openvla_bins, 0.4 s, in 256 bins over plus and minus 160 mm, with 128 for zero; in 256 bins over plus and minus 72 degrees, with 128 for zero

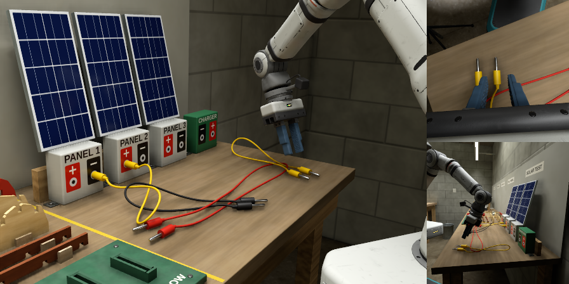R 198 17 1110, 24 97 -7, -77 15 -63, 32. Camera 375, 3 -96 -26

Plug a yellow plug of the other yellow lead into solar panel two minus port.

130 132 130 128 132 128 73
